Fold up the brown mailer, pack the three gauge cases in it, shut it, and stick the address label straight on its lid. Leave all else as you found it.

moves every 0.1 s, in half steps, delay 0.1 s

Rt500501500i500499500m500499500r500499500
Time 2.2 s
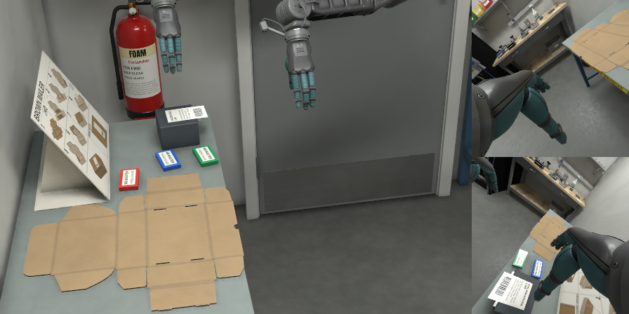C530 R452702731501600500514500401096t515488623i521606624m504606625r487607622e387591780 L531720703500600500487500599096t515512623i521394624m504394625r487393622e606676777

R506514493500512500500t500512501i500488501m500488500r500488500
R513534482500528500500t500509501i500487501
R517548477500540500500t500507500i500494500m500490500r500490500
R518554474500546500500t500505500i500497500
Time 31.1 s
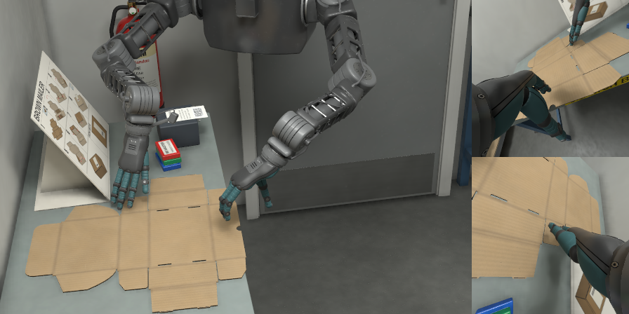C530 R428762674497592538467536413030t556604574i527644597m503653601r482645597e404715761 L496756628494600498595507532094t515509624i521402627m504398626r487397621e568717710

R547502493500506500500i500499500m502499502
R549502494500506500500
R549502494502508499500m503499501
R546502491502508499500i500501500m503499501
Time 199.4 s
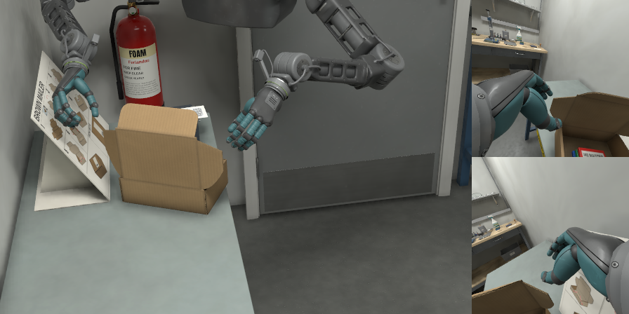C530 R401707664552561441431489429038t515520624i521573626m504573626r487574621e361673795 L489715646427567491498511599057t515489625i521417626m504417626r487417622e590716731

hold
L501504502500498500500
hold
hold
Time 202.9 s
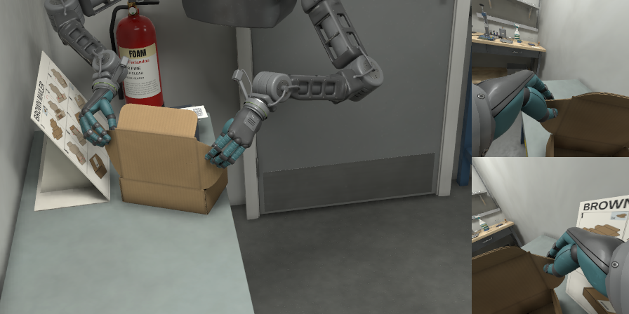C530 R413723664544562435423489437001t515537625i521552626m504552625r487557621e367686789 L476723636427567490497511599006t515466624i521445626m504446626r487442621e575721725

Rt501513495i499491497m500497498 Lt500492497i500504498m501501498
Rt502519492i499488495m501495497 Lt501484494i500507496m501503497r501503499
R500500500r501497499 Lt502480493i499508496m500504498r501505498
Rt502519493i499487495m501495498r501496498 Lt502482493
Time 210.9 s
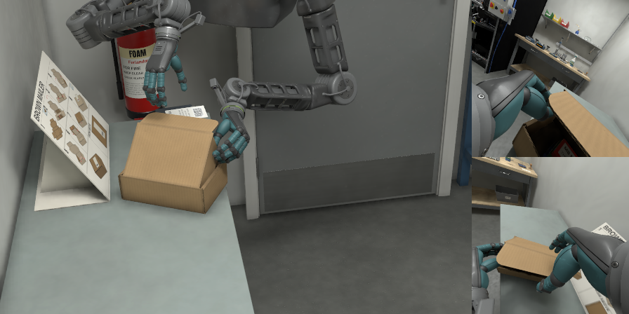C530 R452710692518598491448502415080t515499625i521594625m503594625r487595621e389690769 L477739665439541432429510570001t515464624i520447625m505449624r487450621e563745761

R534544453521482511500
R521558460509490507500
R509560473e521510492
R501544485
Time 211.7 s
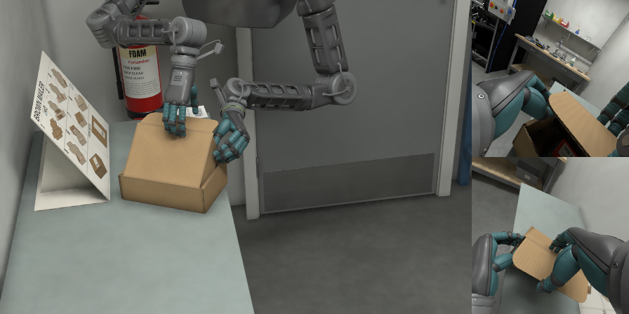C530 R461723681506599516465517408080t515499625i521594625m504594625r487595621e403687760 L477739665439541432429510570001t515464624i520447625m505449624r487450621e563745761

hold
hold
hold
R498502501502500499500
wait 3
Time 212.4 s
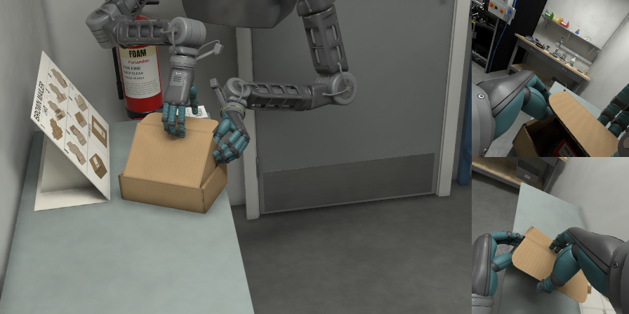C530 R461724681506598516465517408080t515499625i521594625m504594625r487595621e403688760 L477739665439541432429510570001t515464624i520447625m505449624r487450621e563745761

L500502500t500498499i500503499
L503502501t499500500i500501500
L509502514t500502500i500498500m500498500r500498500
Ri499501500 L519500527t500504500i500496500m500495500r500495500
L531496544t500510500i500487500m500486501r500489500
L546494553t500512500i500487501m500485501r500484501e555488537
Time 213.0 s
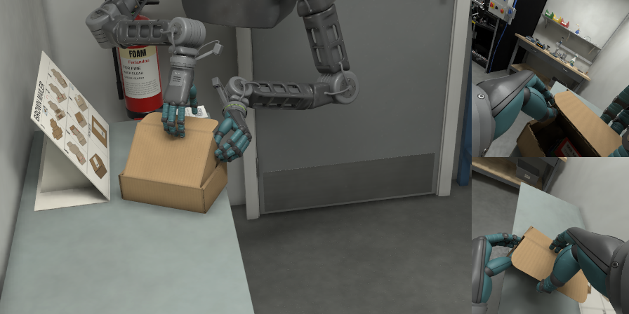C530 R460724681506598516465517408080t515499625i521594625m504594625r487595621e403688760 L479739668439541433430510570006t515467624i521445625m505447624r487448621e566745763

Ri500499500 L563490549r500487501e572478537
L575484529t500501500e580470530
L570484488497504499500t500497500e570466504
Rm501500501 L556486451496508495500e561462475
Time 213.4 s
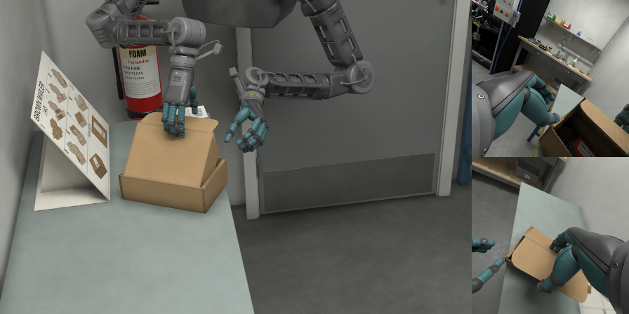C530 R460724681506598516465517408081t515499625i521595625m504595625r487595621e403688760 L492737677439541433430510570030t515478624i521433626m505433625r487432622e580740771

Ri501499500m501499501 L533490434491526486500i500499500e566448447
L509494434484544474500e576430431
L496500439477558466500e575412421
L486502445475566462500e564402414
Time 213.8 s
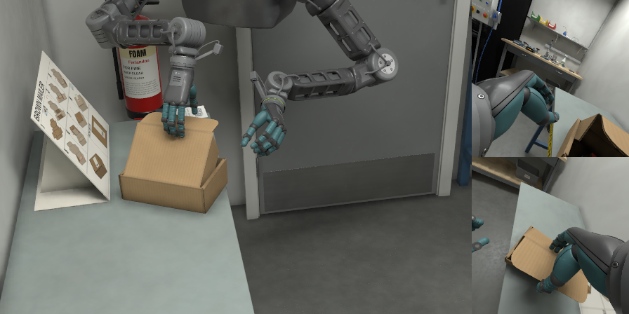C530 R460724681506598516465517408080t515499625i521594625m504595626r487595621e403688760 L499735666431544442446522581028t515475624i521432626m505432625r487431622e595729762

L480504448474568460500e543402411
Rm500499500 L479502450475568462500
L484502459479558467500
L488502468484544474500
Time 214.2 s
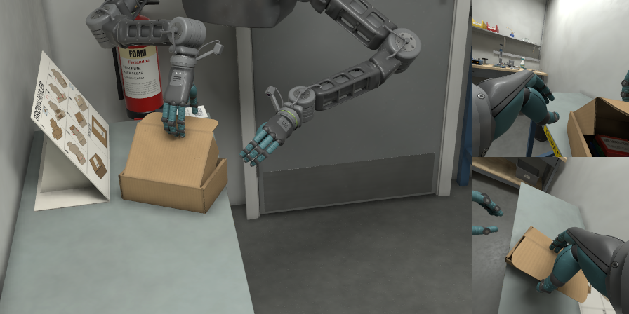C530 R460724681506599516465517408080t515499625i521594625m504595626r487595621e403687760 L495736655424557470500547588028t515475624i521432626m505432625r487431622e605709743

L488502473485538478500
Rm500499499 L488502473485538478500
Ri499500500 L489500470486538480500
L489498472486538480500e472472453
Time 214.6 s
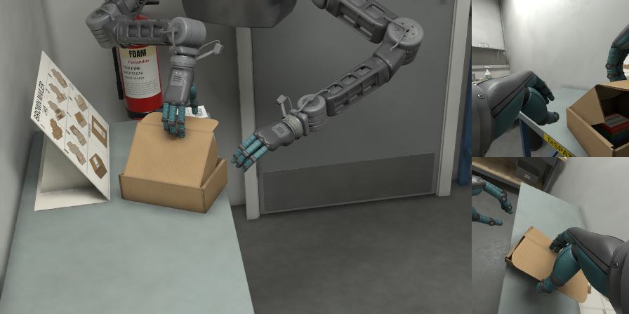C530 R460724681506598516465517408080t515499625i522594625m504595626r487595621e403687760 L493736650427567484531553579028t515475624i521432626m505432625r487431622e603697730

R501500502 L488500475485538478500e469490463
Rm500500501 L482504468483546472500e448504453
L476504458478558465500
Ri500499501 L473502452474566460500
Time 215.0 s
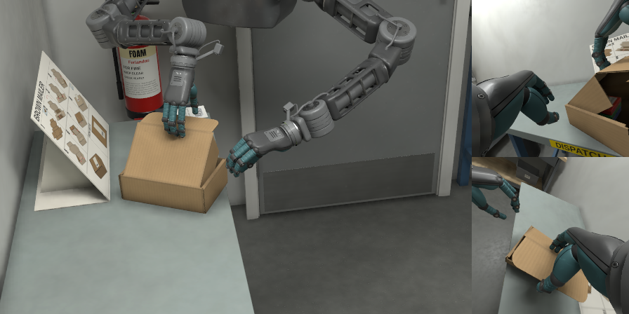C530 R461724681506598516465517408081t515499625i521595625m504595625r487595621e403688760 L490737643439579498566552554028t515475624i521432626m505432625r487431622e595694720

L473502452474568460500
L476502458478562464500
L478502465479554467500
Ri501500499 L482504470481548471500
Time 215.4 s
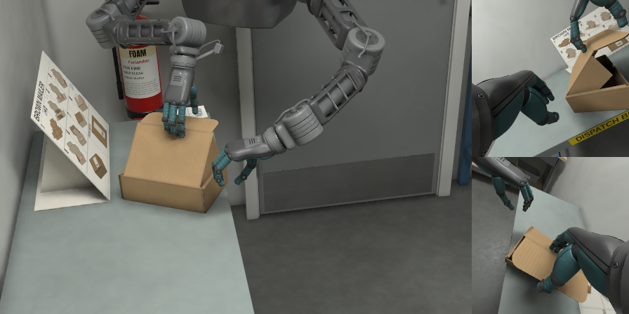C530 R461723681506599516465517408080t515499625i521594626m504594626r487595621e403688760 L486738633465593506594535506028t515475624i521432626m505432625r487431622e569693705

L489502483488530481500
hold
hold
hold
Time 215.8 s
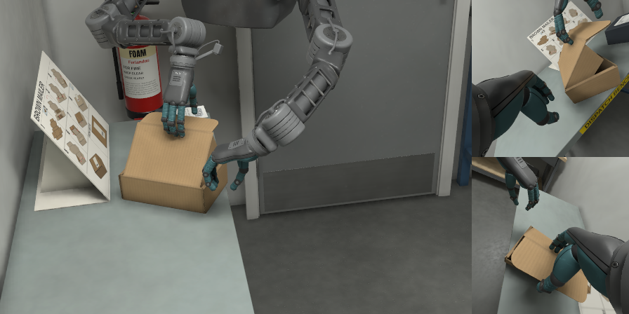C530 R460723681506598516465517408080t515499625i521594625m504594626r487595621e403688760 L484738629479598504596521481028t515475624i521432626m505432625r487431622e551687699

Ri499499501m500498500 L452524508490508495500t500505500i500495500m499494500r500494500
L404546517481518490500t500517500i500483500m499482500r500486500
L383554529481518490500r500486500
L391552533485514493500m500490500r500489500
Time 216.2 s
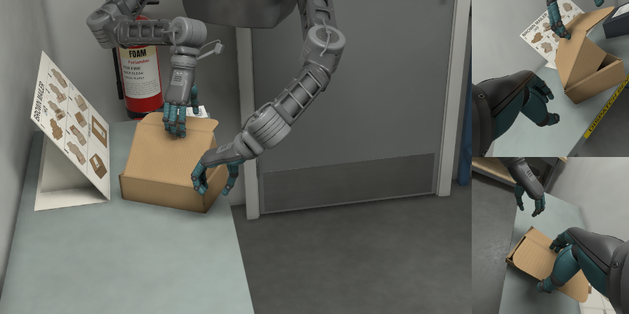C530 R461723681506598516465517408081t515499625i521595626m504595625r487595621e403688760 L475743630483599499595516474042t515481625i521425626m504424625r487425622e544688699

L409548536490508497500r500495500
Ri500499500 L425536539
L460522534
Rm500498500 L488508524
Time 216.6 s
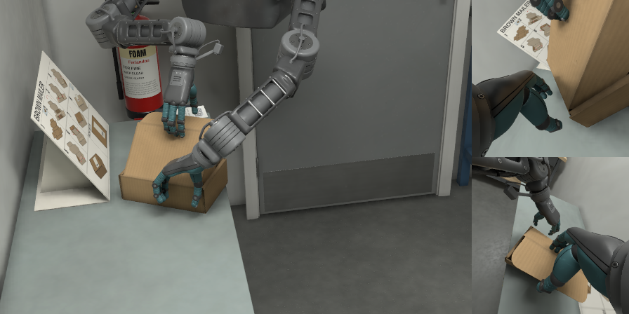C530 R460723681506598516465517408080t515499625i521595626m504595625r487595621e403688760 L454753637486599492594510466062t515492624i521415626m504415625r487414622e531692701

L504502509
hold
Ri501499500
Ri501499499 L501500502
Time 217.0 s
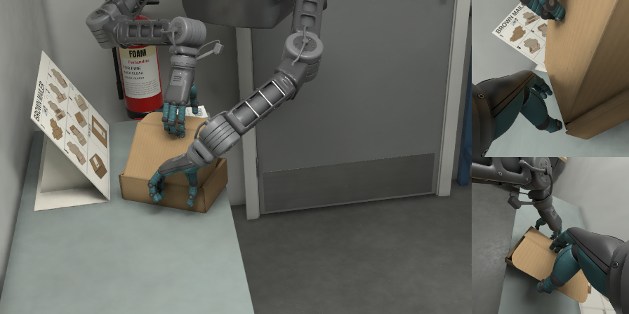C530 R461724681506598516465517408080t515499625i521594626m504594625r487595621e403688760 L452754640486599492594510467062t515492624i521415626m504415625r487414622e534693701

hold
hold
R499506496500500500500t500498500i500503500m500501500r500502500 L501500504
R496510491498500501500 L502500506
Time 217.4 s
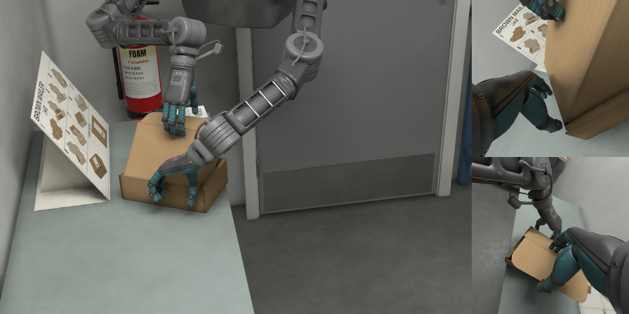C530 R461724681506598516465517408080t515499625i522594625m504594625r487595621e403688760 L452754640486599492594511467062t515492624i521415626m504415625r487414622e534693701

R496514491493500503500i499502501m501502500 L502500506
R497518493485500506500
R497524493479500508500m500501500
R496528491478500508500m500501500
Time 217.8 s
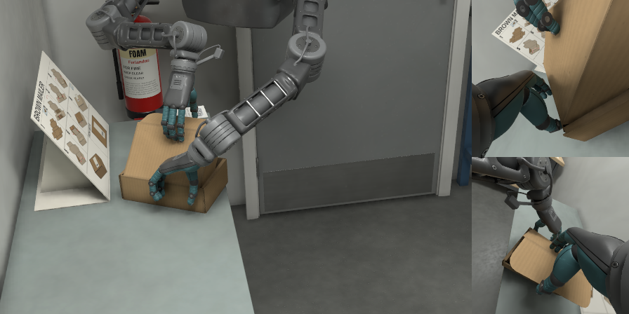C530 R460726679504599510465511407086t515496624i521597625m505596625r487596621e402689761 L453754641486599492594511466062t515492624i521415626m504415625r487414622e536694701

R495530487481500507500
R492530484487500505500t501505501 L500500500
R490528480493500503500t501506501i501498500
R490528478496500501500t501508501i500498500m500498500r500495500
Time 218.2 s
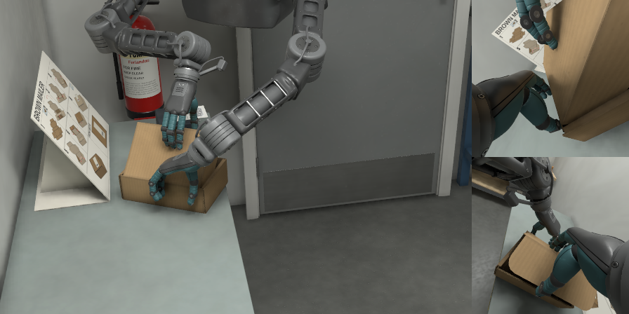C530 R459732676499600496465496407090t515493624i521598625m504597625r487596621e401692763 L453754641486599492594511466062t515492624i521415626m504415625r487414622e536694701

R489526476t500512502i500495501m500496501
R489526476502500499500
R488526475507500497500t500511502i500496501
R489524476511500496500t500507501
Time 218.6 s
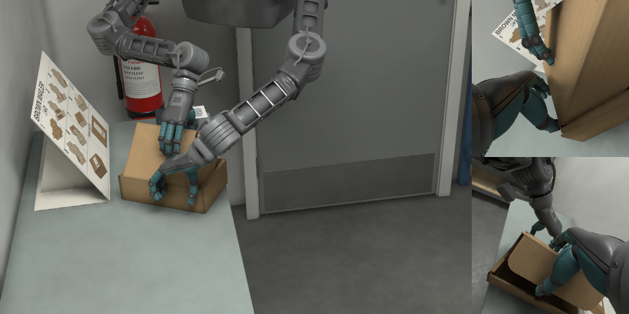C530 R457736671498600494465494407088t515494624i521597625m504597625r487593621e403694762 L453754641486599492594511466062t515492624i521415626m504415625r487414622e536694701

R494518485t499505501
hold
Rt500503501i500499500m500499500
Rt500504501i500498501
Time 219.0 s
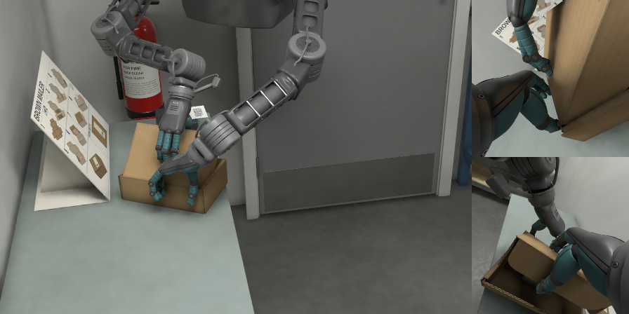C530 R456739667499600498465498406083t515497625i521595626m504595625r487592621e405694761 L453754641486599492594511466062t515492624i521415626m504415625r487414622e536694701

hold
R499512503506502498500t500502500i500499500
R500516504507502497500t500499500i500501500m500501500r500501500
R502522512504500499500t500498500i500502500m500502500r500502500
R506526521498500501500r500502500
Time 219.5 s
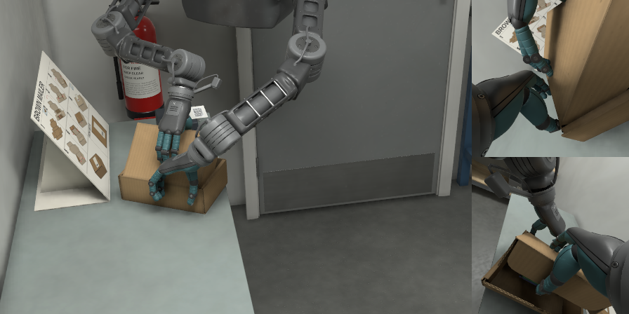C530 R456740667500600500464500407087t514495624i521597626m504597625r487592621e406694761 L453754641486599492594511466062t515492624i521415626m504415625r487414622e536694701

R508526527502500499500m500499501e490510508
R508526527507500497500t500504501i500496501e493504505
R508524527511502496500i500497501m500497501r500498501
R511522528511502496500t501508502i500494502m500495501
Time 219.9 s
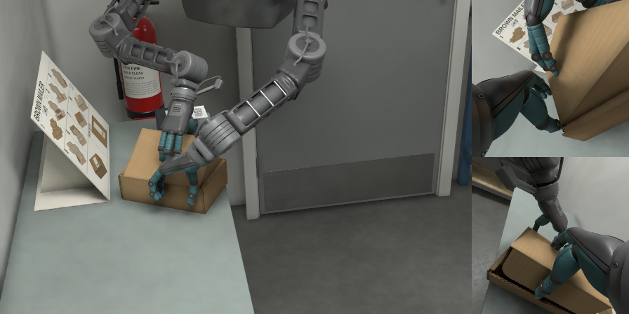C530 R457742671499600498465498406096t514491624i521603625m504604625r487596621e403695763 L453754641486599492594511466062t515492624i521415626m504415625r487414622e536693701

R511528530511500496500t501511502i500492502m500492501r500497501
R511534530511500496500r500497501
R511534528513500495500r500497501
R509534524m500489502
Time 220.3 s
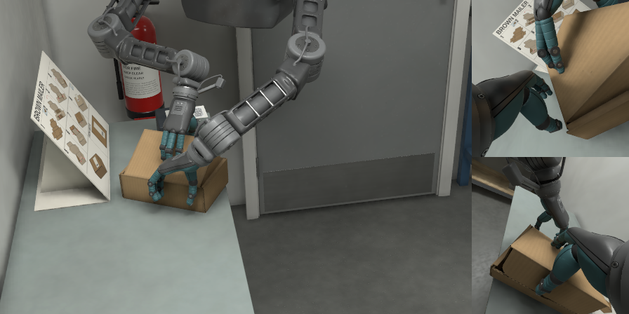C530 R458743673500600499464499407096t515496625i521607624m504608624r487601621e403696763 L452754640486599492594511466062t515492624i521415626m504415625r487414622e536693701

hold
Rr501496501
hold
R503526514509502496500 L504504509
R502518510507502497500 L504504511500502500500
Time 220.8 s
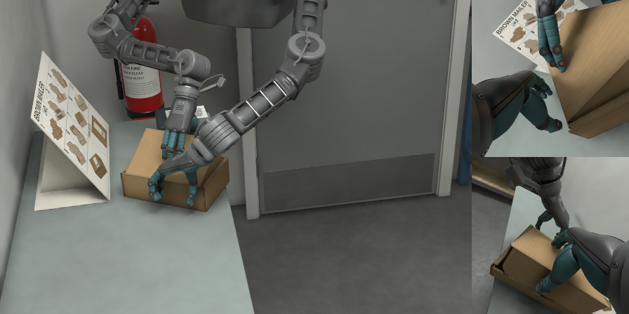C530 R459743674500600499464499407096t516496625i521606624m504608623r487601621e403696764 L452754640486599492594511466062t515492624i521415626m504415625r487414622e536694701

R500508506507502497500 L504504511
R501500502506502498500 L502500512500502500500
R499496496502502499500 L502500510500502500500
R498494494501502497500 L503502507500502500500
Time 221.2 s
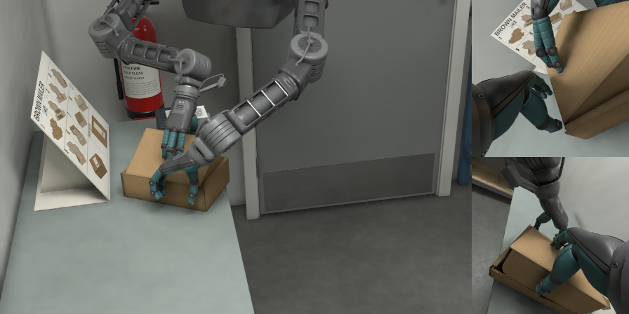C530 R458742674499600499463498407094t515496625i521603625m504605625r488598621e403696763 L453754642486599492593511465062t515492624i521415626m504415625r487414622e538694701

R496494491503502497500
R495496487 L499500503500502500500
R494498485504500499500t500506501
R494502489506500498500t500504501
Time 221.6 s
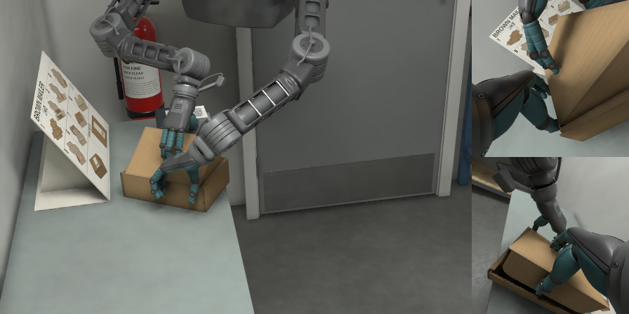C530 R458741672500600499462499407088t515496625i521599626m504599625r488597622e404695762 L453755643486599492593510464062t515492624i521415626m504415625r487414622e538694701

R495506493t500503501i500498500m500499500 L500500500
R497514497t500503501i500499500
R500520504504500499500t500504501i500501500 Li501500499
R501524508
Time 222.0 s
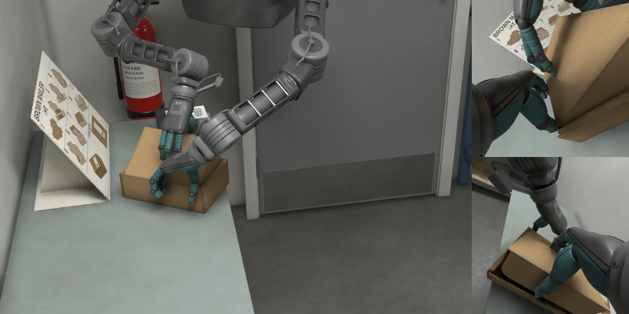C530 R457741670501600501462501407092t515492624i521598626m504599625r488597622e405695762 L453754643486599492593510464062t515492624i520415626m504415625r487414622e538694701

R501522508506500498500t500508502i500498501
Rt500510502i500496501m500497501 Li501499500
Rt500511502i500494501m500496501r500499500
Rt500512502
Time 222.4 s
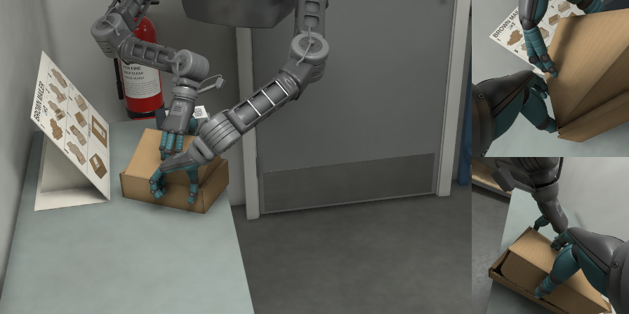C530 R458742671501600500462500407095t515492624i520601626m504601624r488597622e405695762 L453754643486599492593510464062t515492624i521415625m504415625r487414622e538694701

Li501499500
R498518507t500508501i501495501
Rt500505501i501496501 Li501499501
Rt500503501i501497501m501497502
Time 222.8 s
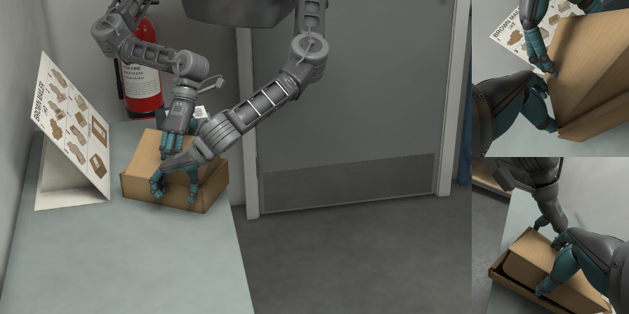C530 R458742671500600500462500407091t515495625i520600625m504601624r488597622e405696762 L453754643486599492593511464062t515492624i521415625m504415625r487414622e538694701

R498522507t500502501
R498526507i500498501 Li501500500
R500530506t500507501i500496500m500496501
R498534507t500513502i500494501m500495501r500499500
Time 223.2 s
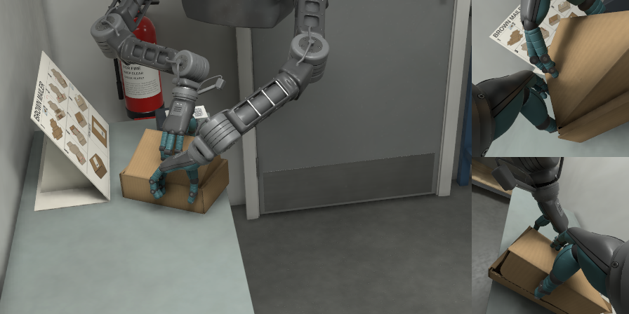C530 R458742671500600499462500407096t515490624i521601625m504602624r488596622e405696762 L453754643486599492593511464063t515492624i521414626m504415625r487414622e538694701

R499536509 Li501500500
R500536511t500512503
R500536513t500510502i501496501
R501536515t500509502i501497501m501496502 Li501501499
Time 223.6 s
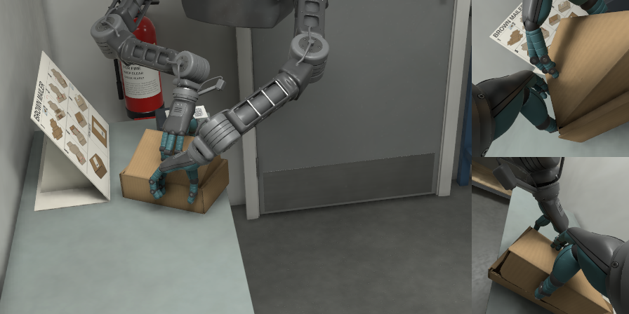C530 R458743671500600498462499407096t515490623i520601625m503602624r488596622e405696763 L453754643486599492593511464063t515492624i521414626m504415625r487414622e538694701

R503538518514502497500t500508502 Li500501499
R507538523t500506502i501497501
R508538527515502494500r500499500 Li500499500
R509538531t501508502i501493502e501508502
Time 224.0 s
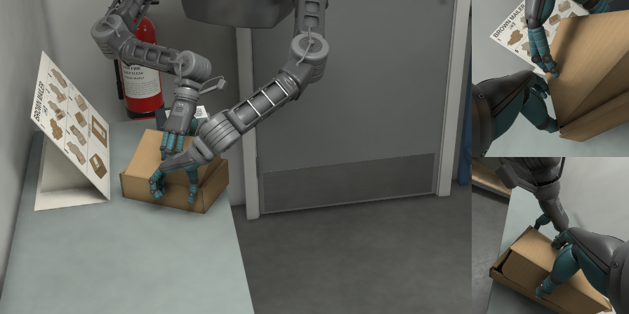C530 R458743672500600499461499408096t514492624i520603624m504605623r488598621e405696763 L453754642486599492593510464062t515492624i522416625m504415625r487414622e538694701

R511538534517502494500t501510501i501490502m500490502
R513538534t501509501i500488503r500496501 Li499500500
R509538529r500495502
R505538524
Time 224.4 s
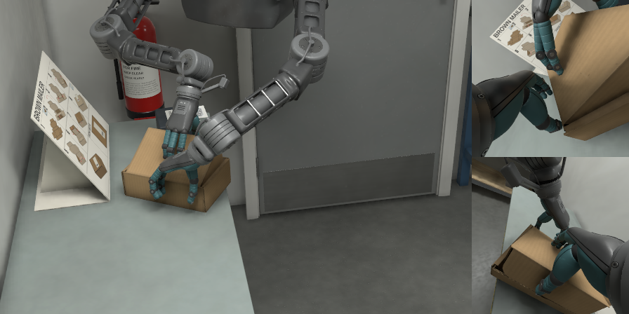C530 R460743674500600500461500408096t515495625i521606623m504609623r488602620e404696763 L453754642486599492593511464062t515492624i521415625m504415625r487414622e538694701

Rr500495501
Rr500496501
R503536520
R503526514511502496500 L504504511502502499500
R501514508507502497500 L505504513
R499502503504502499500 L503502514500504500500
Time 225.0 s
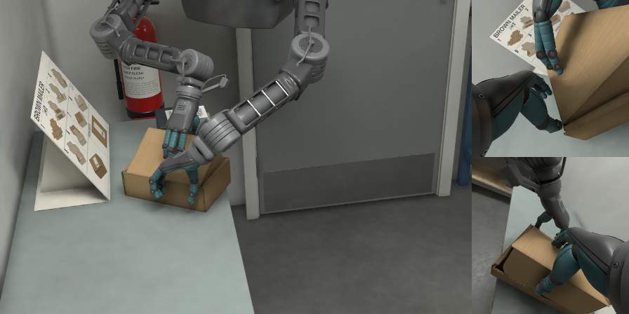C530 R460743674500600500460499408096t515496625i521607623m504610623r488602620e404696763 L453754643486599492592510463062t515492624i521415625m504415625r487414622e538694701

R497494497502502499500 L504502511500504500500
R495492493501502497500
R494494489r500498500 L501502502
R494498489t500504501i500497501 Li501500501
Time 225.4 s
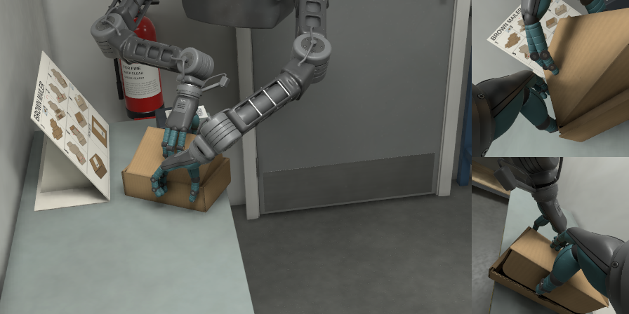C530 R459741674499600498460498408089t515496625i521600625m504601625r488599621e405696762 L454754645486599493592510461062t515492624i520415625m504415625r487414622e539694701

R494500489t500503501i500499500m500499500
R495502491t500502501i500501500m500501500
R496504495502502499500t500503501r500499500 L502500499
R497508497 L512494493
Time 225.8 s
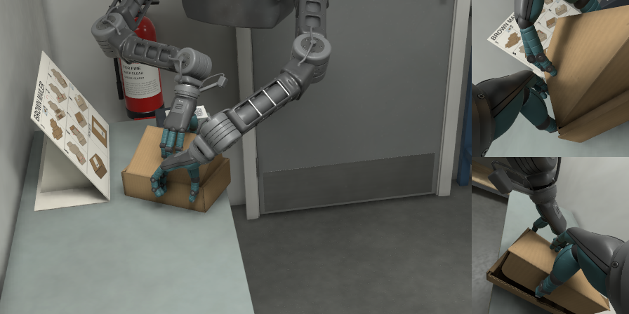C530 R458741672500600499460499409090t515492624i521597626m504597625r488597621e405695762 L453754645486599493592511462063t515492624i520414626m504415625r487414622e539694701

R497510499502500499500 L522484485
Rt500510502i500498500m500499500r500499500 L534474477i502502500
R497506499503500501500t500512502i500497500r500498500 L539464473
Rt500512502i500496501 L545448477i500501500
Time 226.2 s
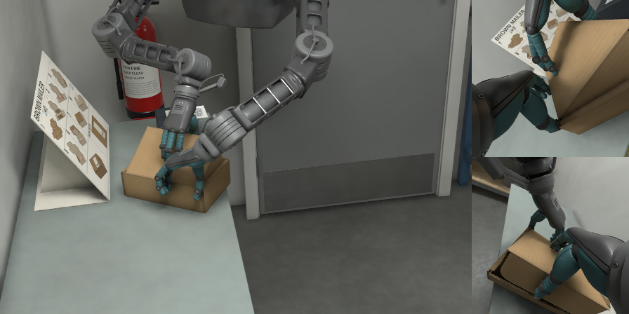C530 R458741671501600500459500409093t515491624i521599626m504600625r488596621e406695762 L458751642486599493592511462062t515492624i521415626m504415625r487414622e541692701

Rt500509502 L548436486i499500500
Rt500505501i500498501r499499500 L549434499502502499500
Rt500504501m500499501 L546438515503502497500
Rt500503501i500499500 L543448541506502493500
